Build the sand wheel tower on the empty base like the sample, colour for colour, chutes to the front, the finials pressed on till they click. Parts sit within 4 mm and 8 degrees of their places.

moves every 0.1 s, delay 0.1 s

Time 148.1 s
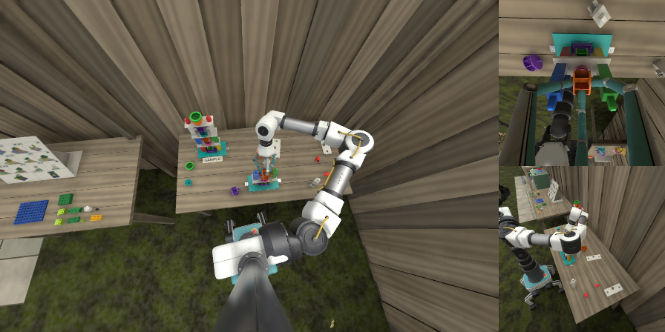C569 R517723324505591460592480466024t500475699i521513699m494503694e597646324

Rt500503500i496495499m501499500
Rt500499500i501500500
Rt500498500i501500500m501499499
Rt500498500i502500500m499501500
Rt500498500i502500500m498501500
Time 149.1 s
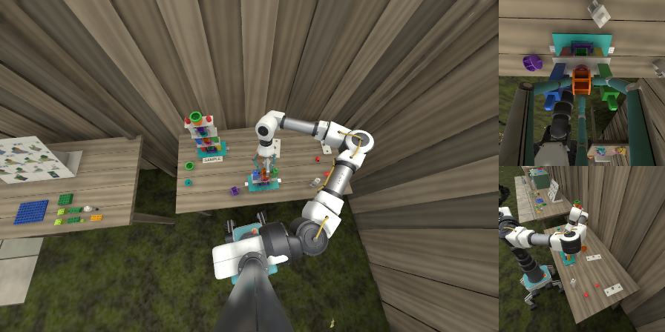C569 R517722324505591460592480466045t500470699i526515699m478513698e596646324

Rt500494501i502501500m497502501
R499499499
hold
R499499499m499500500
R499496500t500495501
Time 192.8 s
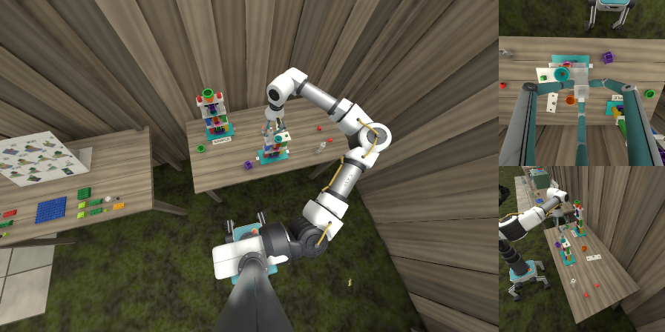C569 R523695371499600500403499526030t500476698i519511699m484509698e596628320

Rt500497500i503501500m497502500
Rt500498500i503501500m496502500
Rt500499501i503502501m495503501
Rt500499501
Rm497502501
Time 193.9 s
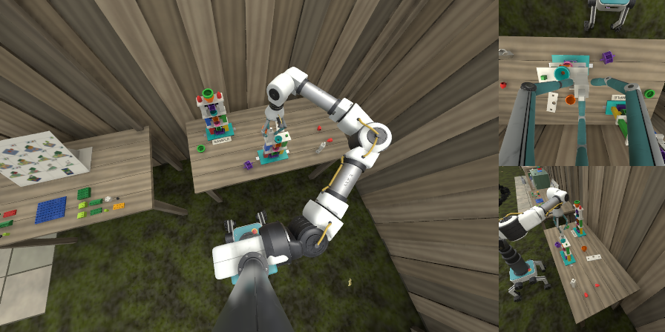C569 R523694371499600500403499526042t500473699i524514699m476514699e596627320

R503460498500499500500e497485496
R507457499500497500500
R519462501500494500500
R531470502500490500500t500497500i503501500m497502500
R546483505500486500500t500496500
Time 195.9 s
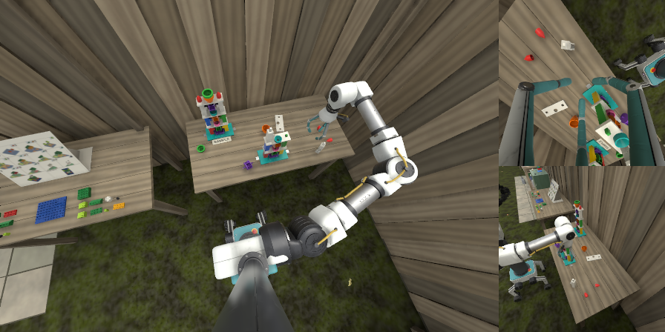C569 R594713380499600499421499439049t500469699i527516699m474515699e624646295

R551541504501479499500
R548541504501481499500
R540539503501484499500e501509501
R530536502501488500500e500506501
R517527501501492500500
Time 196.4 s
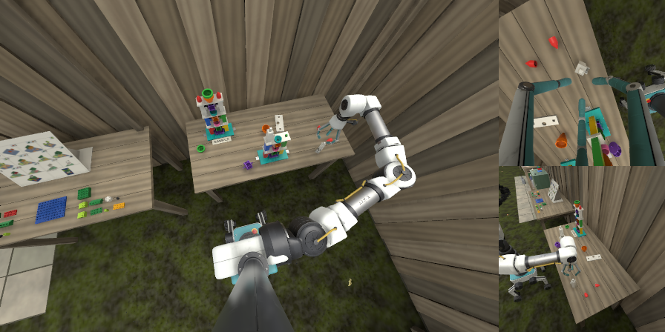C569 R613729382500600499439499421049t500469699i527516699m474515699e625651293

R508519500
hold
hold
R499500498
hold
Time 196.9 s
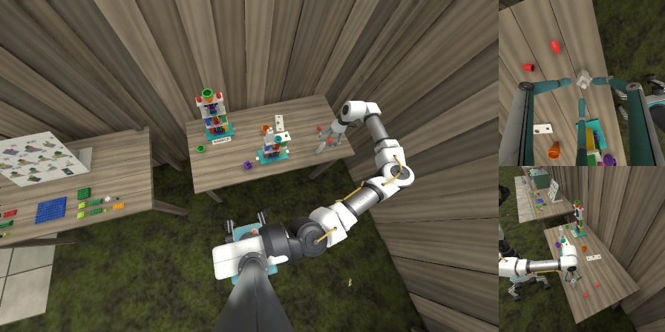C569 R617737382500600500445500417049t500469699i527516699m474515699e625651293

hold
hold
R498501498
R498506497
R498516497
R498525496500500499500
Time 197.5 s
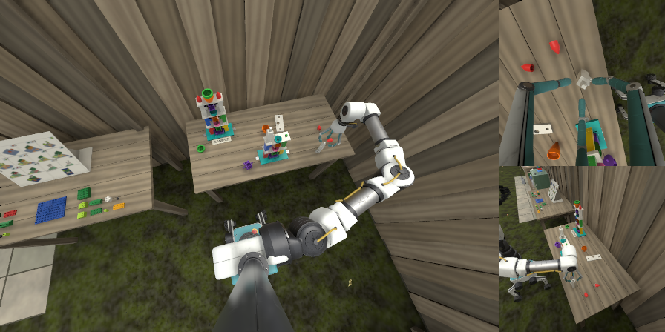C569 R617738382500600500445500417049t500469699i527516699m474515699e625652293

R498531497
R499532498t500502500i498499500m501499500
R499525498500500500500t500504499i494497499m506497499
R500517498t500501500i499499500m501499500
hold
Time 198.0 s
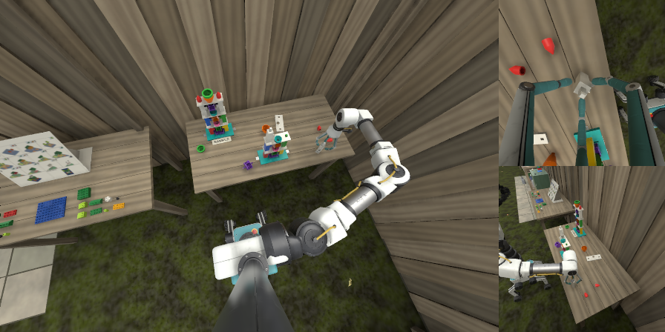C569 R617751381501600500445500417043t500472699i524514699m476514699e624655294

R499502499t500499501
hold
Rt500502500i498499500m502499500
Rt500508500i493496500m507496500
Rt500503500i499500500m501500500
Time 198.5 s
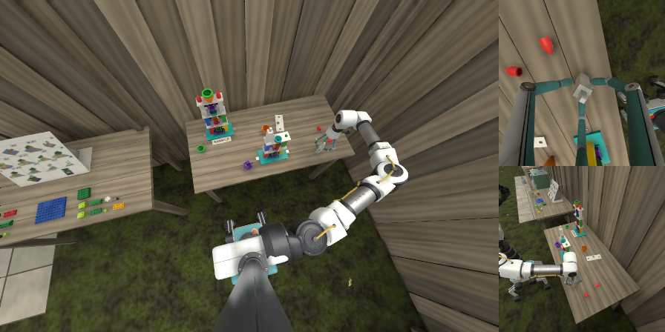C569 R617752381500600500445500417040t500473700i523513699m477513699e624655295

Rt500506498i493496498m507496498
Rt500502500i498499500m502499500
Rt500504500i497498500m503498500
R499498498i502502501m498502501
Rt500501500i498500500m502499500
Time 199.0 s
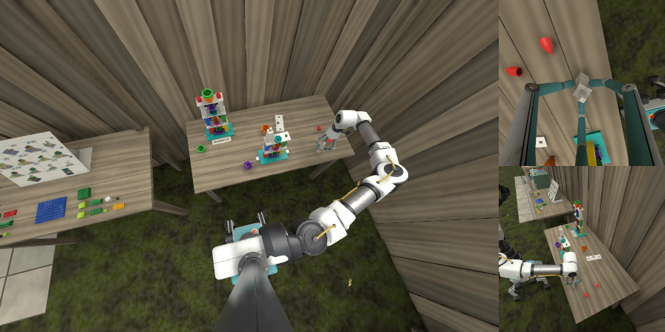C569 R617752381500600500445500417031t500480699i520511699m480511699e624655295

Rt500506498i490495497m510495497
Rt500513496i482489494m518489494
Rt500515495i479488492m521488492
hold
Rm520490493
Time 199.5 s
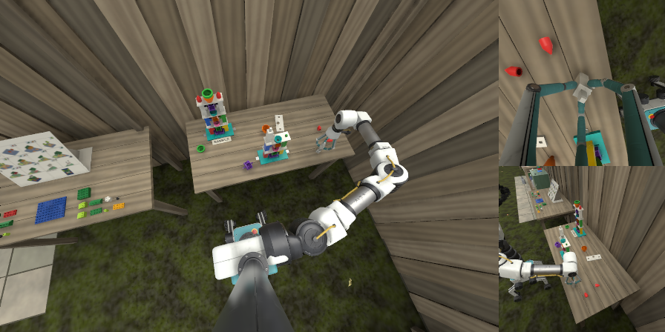C569 R617752381500600500445500417025t500483698i518509699m482509699e624655295

R499494499t500512496i480490493
R499490499
R499482499
R499476498
R499476498
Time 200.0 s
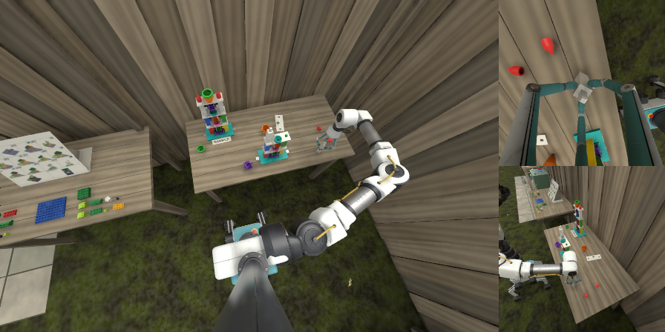C569 R617748381500600500445500417025t500483698i518510699m482509699e625654294

R499481498
R499488499m521491492
hold
hold
Ri479491493
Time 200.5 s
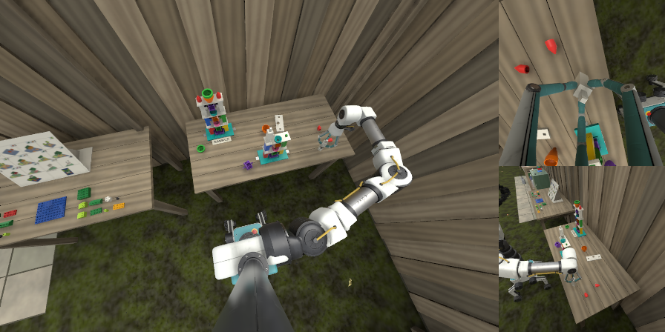C569 R617743381500600500445500417025t500483698i518510699m482509699e625653293

hold
R499498498
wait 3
R499498498
hold
hold
R496493498500501500500
R493487498500502500500t500511497i478491492m521491492
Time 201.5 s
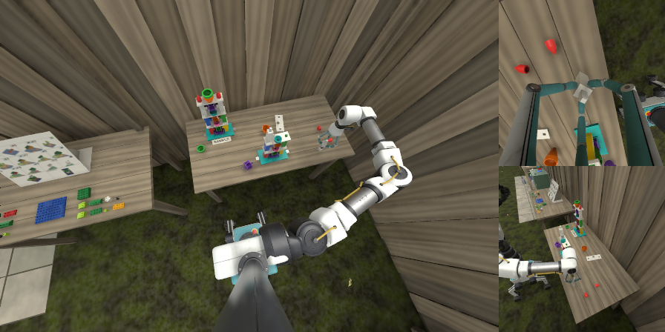C569 R617743381500600500445500417025t500484698i518510699m482510699e625653293

R486475498500505500500
R480463498500508500500
R474452498500511500500
R469445497500512500500e498486503
R467441497499513501500e495484505
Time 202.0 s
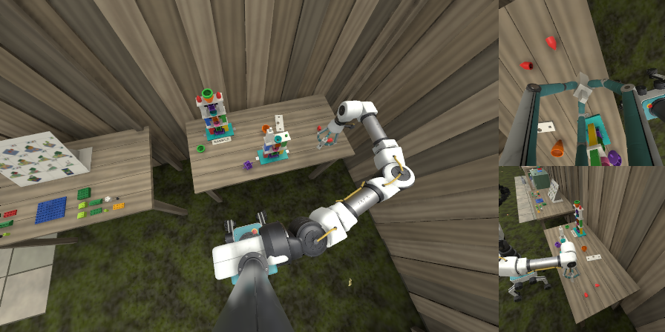C569 R610731381500600500437500423025t500484698i518510699m482510699e625650292

R466439497499513501500e493483508
R466439497499514501500e492484510
R466439497499514500500e491483510
R466439497499514500500e489481512
R465439496499513500500e488479512
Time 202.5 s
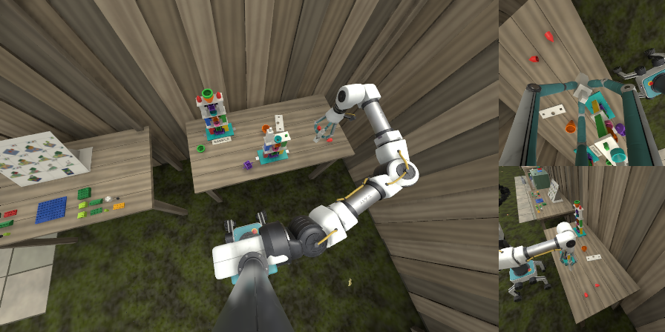C569 R596707380499600499423499436025t500484698i518510699m482510699e622643296

R464441497499513501500
R463445496500514501500t500510497m522492492
R457455496500514500500
R450467496499514500500
R442480496499513500500
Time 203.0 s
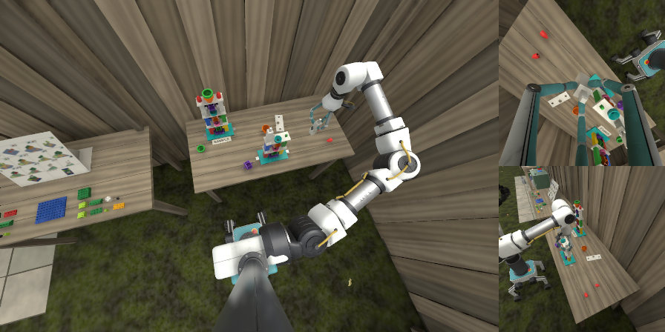C569 R581686380499600499412499452025t500484698i518510699m483510699e616635302

R437490496499513501500i477492492e480487519
R436498496500513501500
R439502495500512501500
R449508495500510501500
R462513496499508500500
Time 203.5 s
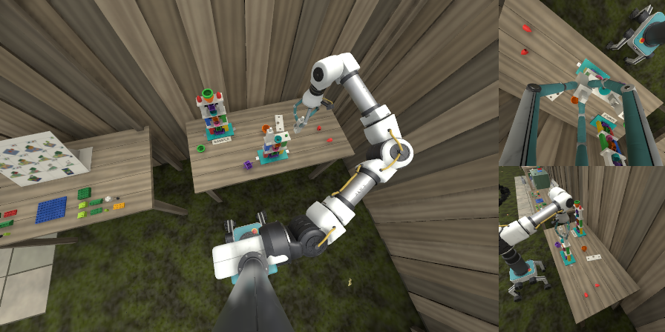C569 R557683379498600499405498469025t500484698i518510699m482510699e608630310

R477514497
R488512498
R496508498
R499504499501500501500
R500500499
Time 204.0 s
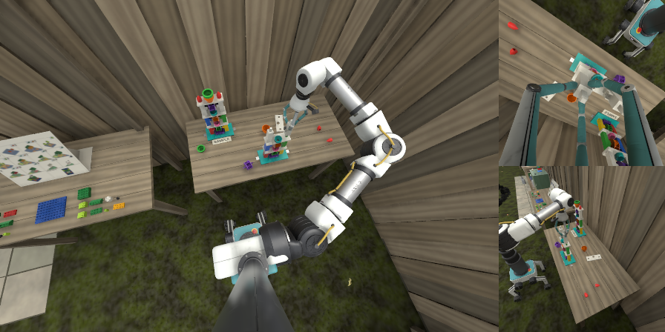C569 R549688378498600498403498475025t500484698i518510699m482510699e607631312

hold
hold
hold
R499500499
R499501500m523492492
R499503500
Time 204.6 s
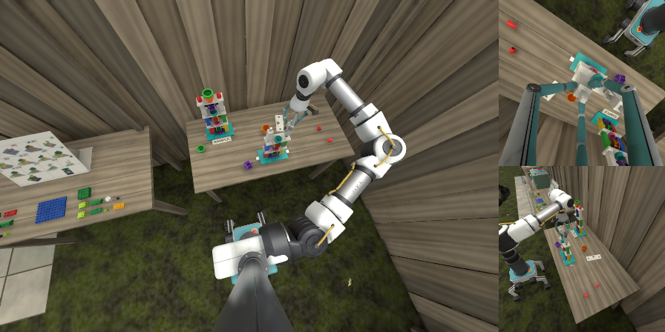C569 R549689378497600499403497474025t500484698i518510699m482510699e607632312

R499504500
R499505499
R499505498
R499505498
R499505498
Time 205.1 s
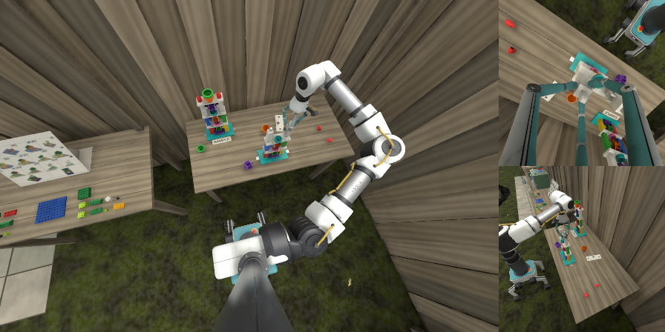C569 R549691378497600499403497474025t500484698i518510699m482510699e607632312

R499506499t500509498i476491491
R499506499
R499506499
R499504498
R499503498
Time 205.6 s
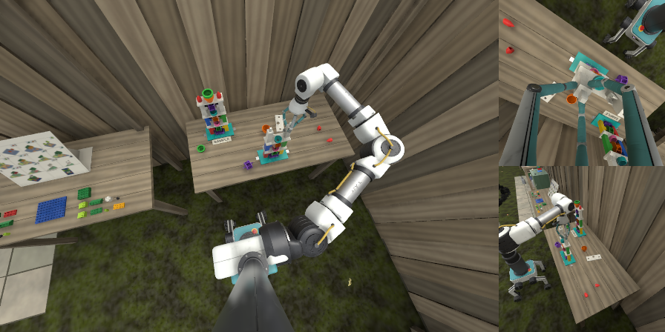C569 R549694379497600499403497474025t500484698i518510699m482510699e608634312

hold
hold
R500500499
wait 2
R499500499i477492492m523493492
Rt500504499i488496497m512496497
Rt500499500i499500500m500499500
Ri501500500m499500500
Rt500498500i501501500m499501500
Rt500498500i501501500m499501500
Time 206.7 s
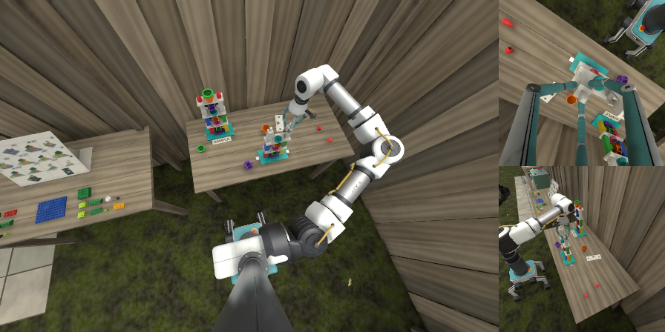C569 R549695379497600499403497474029t500482698i519511699m481510699e608634312

Rt500497500i502502500m498502500
Rt500493501i505503500m495503500
Rt500493501m496503500
Ri503501500
Rt500497500
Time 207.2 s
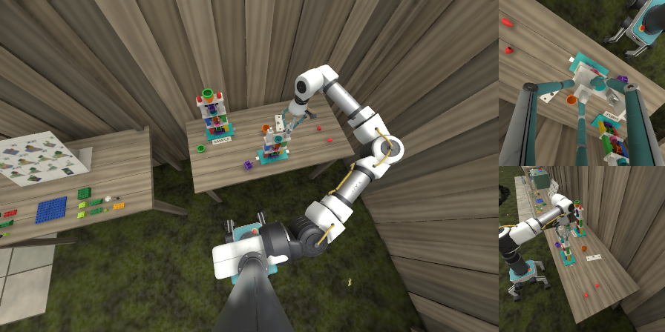C569 R549695379497600499403497474040t500475699i524514699m476513699e608634312

hold
Rt500499500i499500500
hold
R499498499
R499495499
R499492499
R499483498
R500473498
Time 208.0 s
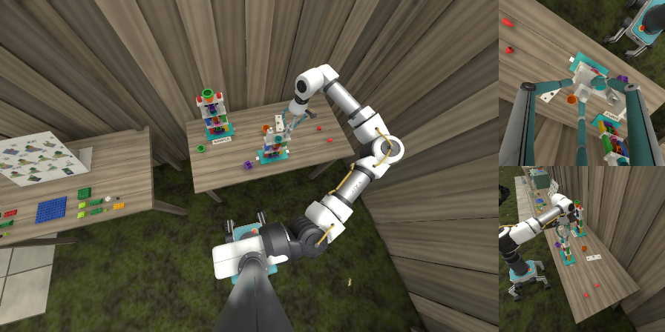C569 R549694379497600499403497474043t500472699i524514699m476514699e608634312

R499463497500499500500e495487500
R497457494500498500500e494483499
R493459486501493500500
R487465474503487501500
R479476460504480502500t500494500i506503500m495503500
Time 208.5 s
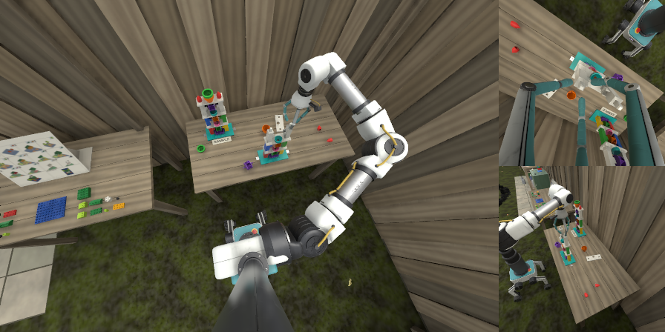C569 R549681377497600499404497472043t500472699i524514699m476514699e606628311

R473486448505475502500t500492500i507504500m493504500
R468495441506471502500
R466499439507469502500
R465507444508468501500
R465516454508468501500e510507492
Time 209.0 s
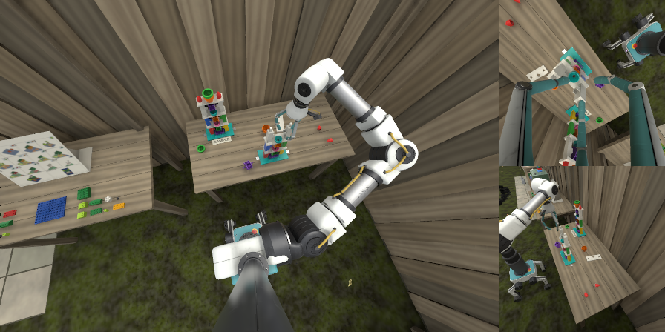C569 R538675358494600506419499441059t500464699i531518699m469518699e612628305

R465529467508467500500e505508498
R465542482508468500500
R466552492508468499500
R466558499509468499500
R466561502509468499500
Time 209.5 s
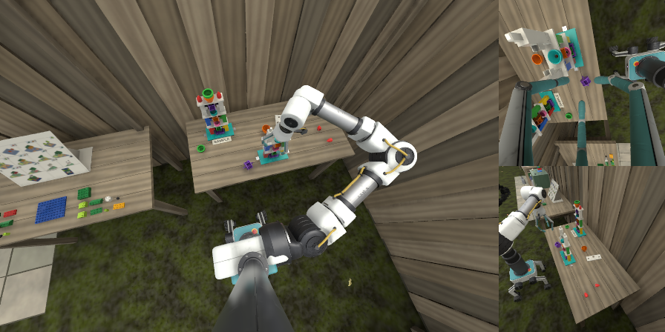C569 R524688347490598514454508412059t500464699i531518699m469518699e613631306

R466562502510468498500e491518516
R466562503510468498500e486516518
R466561502511468497500e484516520
R466561502511469497500e480518521
R466562502512469496500e477519523
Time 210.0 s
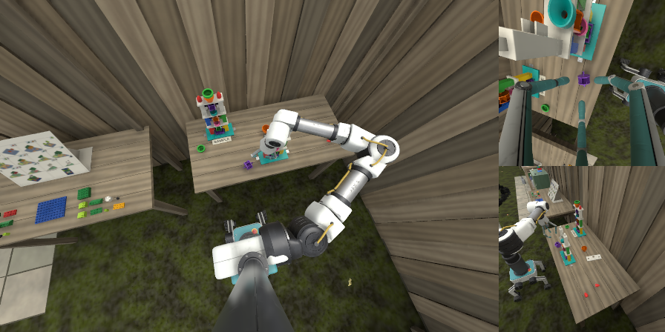C569 R510713349485596522498522402059t500464699i531518699m469518699e607638314

R467562503512470496500e476520523
R468561503512471495500e472521524
R472558502510475495500e472522522
R477553501509480496500e477522518
R484542500506486498500e485519511
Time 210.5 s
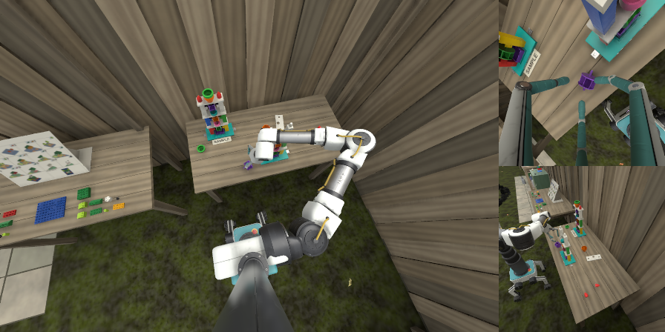C569 R496741351481593530542535417059t500464699i531518699m469518699e593646326

R492530499504492499500e491515506
R497517499
R499508499
hold
hold
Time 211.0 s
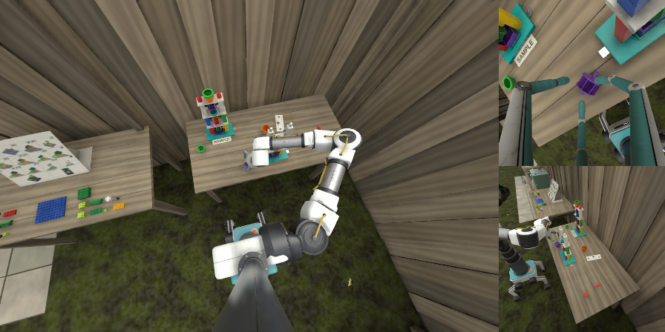C569 R493752351479592532551538423059t500464699i531518699m469518699e590651328

hold
hold
R499499499
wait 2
R500503500
R500507500500501500500
R500513501501502500500
R500517501t500502500i499499500m502499500
R500517500t500505499i494496499m506497499
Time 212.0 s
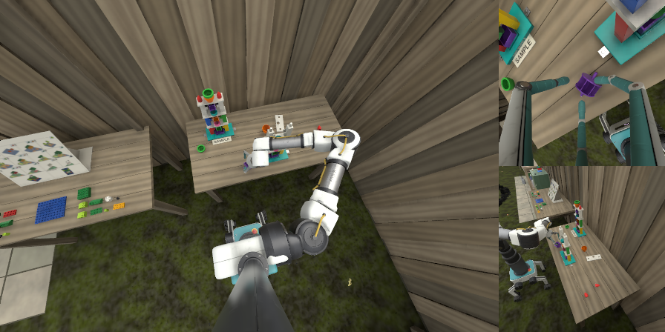C569 R493755352479592533550539422059t500464699i531518699m469518699e589653329

R500513499500501500500t500501500i499499500m501499500
R500507499
Rt500498501m498501501
hold
Rt500502500i498499500m502499500
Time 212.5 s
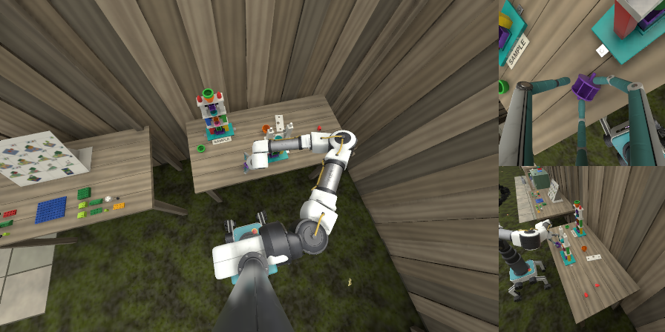C569 R493759352479592533549539422055t500466699i529517699m471517699e589655329

Rt500508500i493496500m507496500
Rt500512500i490495500m511494500
Rt500502500i498499500m503498500
Rt500507498i490495498m511494497
Rt500512496i482490494m519490494
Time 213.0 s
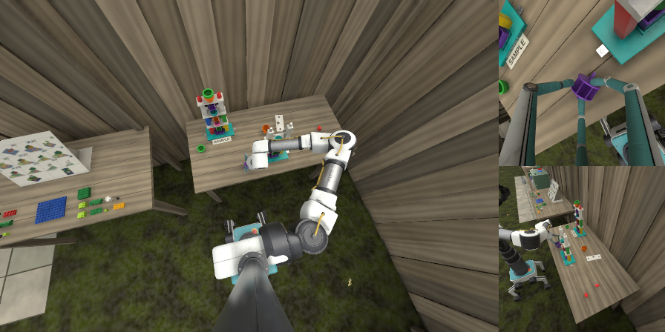C569 R493759352479592533549539422040t500474699i524513699m477512699e589655329

Rt500519494i475486491m524487491
hold
Rt500507498m523492492
hold
hold
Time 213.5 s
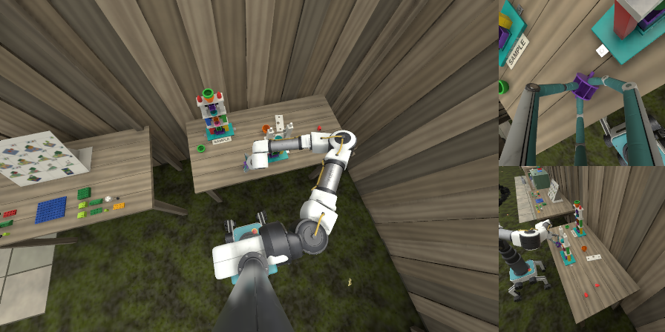C569 R493759352479592533549539422028t500485696i522508698m479507698e589655329

R499495499i476492492
R499490499
R499482499m523493492
R499477499e504486497
R499478498e505487497
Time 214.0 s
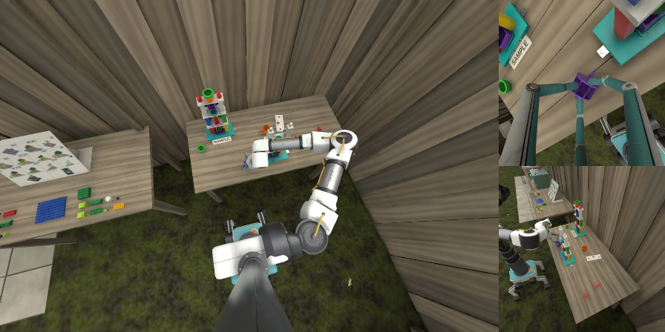C569 R493755352479592533549539422028t500485696i522508698m479507698e589653329

R499482498
R499489498
hold
Ri476493492
hold
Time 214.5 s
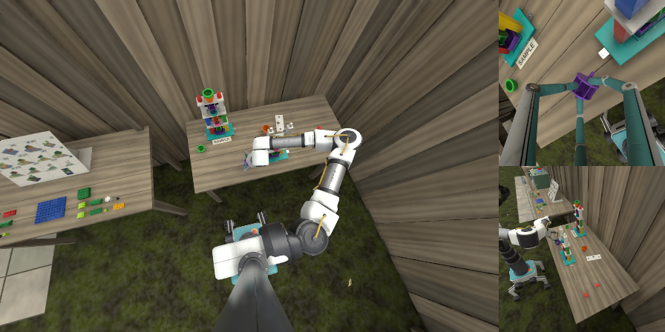C569 R493750352479592533549539422028t500485696i522508698m479507698e590650328

hold
R502494498
R506487498500501500500m524493492
R513474497500502500500
R519461496500503500500
R525449495501504500500t500506498i475493492m524494492e533479475
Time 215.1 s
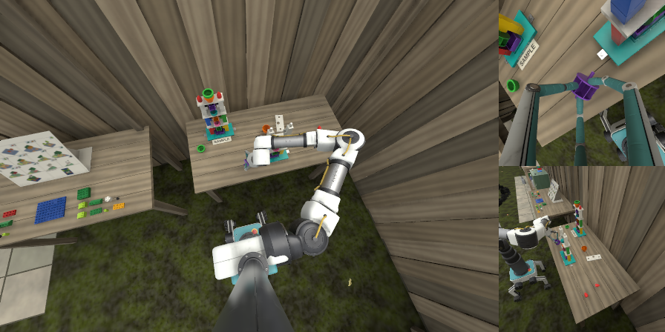C569 R495747351480592533548539421028t500485696i522508698m479507698e593648327

R530441495501505499500e535477471
R532436494500505499500
R533435494500505499500
R533435494500506500500e536485463
R532434494500506500500e533488464
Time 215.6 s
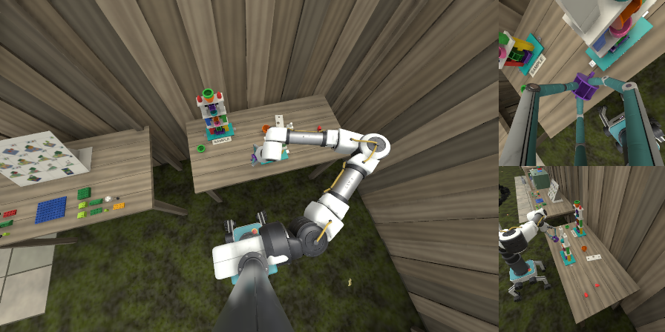C569 R508721350482592535542539418028t500486696i522508698m479507698e609639313

R532434494500506500500e530491465
R532434494500505500500e527494466
R533435494500505500500e524494467
R533435494500505500500
R531438499500506500500
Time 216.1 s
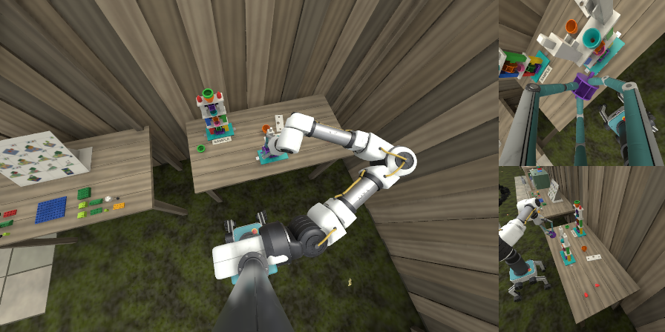C569 R521698349484592536536540416027t500486696i522508698m479507698e618636302

R528444505500506499500
R524456520501506499500
R519468534501505499500
R513483547501505500500m525495492
R509495555501505500500e492496510
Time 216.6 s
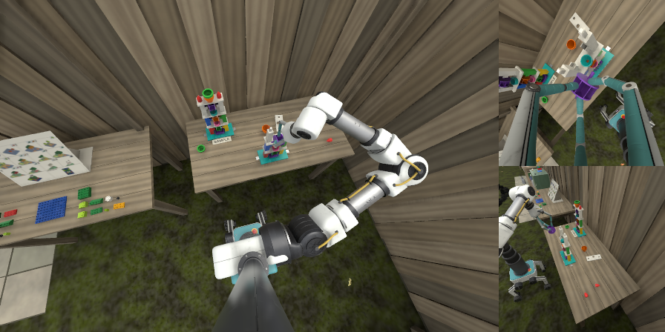C569 R532677354487592538529540413027t500486696i522508698m479507698e621634297

R506506550501504500500
R504512540501503500500
R502514524501502500500
R501513512i474494492
hold
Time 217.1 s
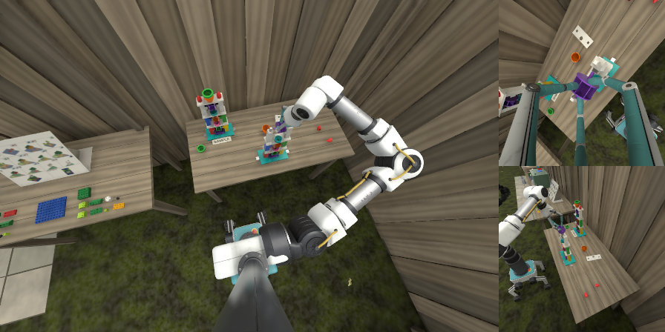C569 R536679373489592539525540412027t500486696i522508698m479508698e617633301

Rt500505499
hold
hold
R499500499
Ri475494492m524495492
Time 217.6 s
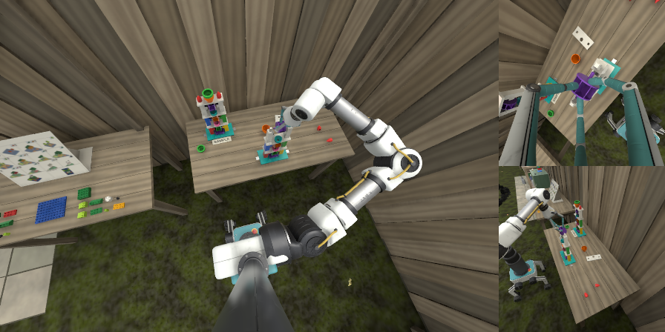C569 R536681374489591539524541412027t500486696i522508698m479508698e618633301

R500502499t500504498i476495492m523495492
R500504499
R500505499i475494492m524495492
R500506498m525494492
R499506498i474493492
